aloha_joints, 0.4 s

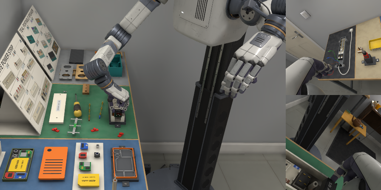R joints 28 22 -49 85 70 -100 -103, 384 -101 66, 0 -3 -100, -85 53 -2, 14, tips 15 27 124, 15 68 125, 6 45 63, -10 43 56, -22 42 51. L joints -9 75 41 120 78 -89 19, 429 455 466, 0 0 -100, -100 0 0, 96, tips 15 12 123, 21 -106 124, 4 -106 125, -13 -107 122, -28 -104 102. Torso joints 880. Base. Camera 1131 881 846, -58 -65 -49, -78 62 10
[-0.166, 1.305, 0.709, 2.087, 1.354, -1.557, 0.333, 1.00, 0.015, 0.012, 0.123, 0.021, -0.106, 0.124, 0.004, -0.106, 0.125, -0.013, -0.107, 0.122, -0.028, -0.104, 0.102, 0.493, 0.390, -0.858, 1.481, 1.217, -1.743, -1.797, 0.15, 0.015, 0.027, 0.124, 0.015, 0.068, 0.125, 0.006, 0.045, 0.063, -0.010, 0.043, 0.056, -0.022, 0.042, 0.051, 0.880, 0.000, 0.000, 0.000]

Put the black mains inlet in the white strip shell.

[-0.166, 1.305, 0.709, 2.087, 1.354, -1.557, 0.333, 1.00, 0.015, 0.012, 0.123, 0.021, -0.106, 0.124, 0.004, -0.106, 0.125, -0.013, -0.107, 0.122, -0.028, -0.104, 0.102, 0.492, 0.389, -0.859, 1.471, 1.215, -1.737, -1.804, 0.00, 0.016, 0.048, 0.117, 0.018, 0.047, 0.119, 0.006, 0.045, 0.063, -0.010, 0.043, 0.056, -0.021, 0.042, 0.051, 0.880, 0.000, 0.000, 0.000]
